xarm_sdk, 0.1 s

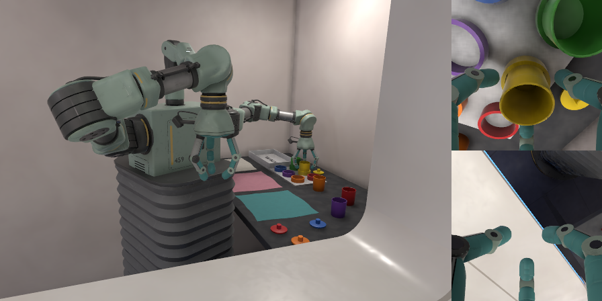R 382 -131 1170, 0 0 -100, 0 100 0, 39, tips 0 -28 146, 24 14 146, -24 14 146. L 50 761 938, 1 4 -100, -58 81 2, 69, tips 0 42 147, 37 -21 146, -37 -21 146. Base. Camera 919 -583 1396, -72 65 -24, 67 74 1
right.set_servo_cartesian([381.8, -130.8, 1170.3, -180.0, -0.2, 179.9])
right.set_gripper_position(236)
right.move_thumb(0.0, -27.9, 146.4)
right.move_index(23.9, 13.9, 146.1)
right.move_middle(-23.9, 13.9, 146.1)
left.set_servo_cartesian([49.8, 760.6, 938.1, 178.7, 1.7, -144.4])
left.set_gripper_position(411)
left.move_thumb(0.0, 42.5, 146.8)
left.move_index(36.9, -20.6, 146.3)
left.move_middle(-36.7, -21.3, 146.1)
base.move(0.0, 0.0, 0.0)

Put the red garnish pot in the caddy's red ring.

right.set_servo_cartesian([381.9, -130.6, 1170.3, -179.9, -0.2, 179.9])
right.move_thumb(0.0, -28.0, 146.4)
right.move_index(24.3, 14.0, 146.2)
right.move_middle(-24.3, 14.0, 146.2)
left.set_servo_cartesian([49.5, 760.5, 941.8, 178.7, 1.6, -144.4])
left.set_gripper_position(415)
left.move_thumb(0.0, 42.8, 146.8)
left.move_index(37.2, -20.9, 146.4)
left.move_middle(-37.0, -21.6, 146.1)
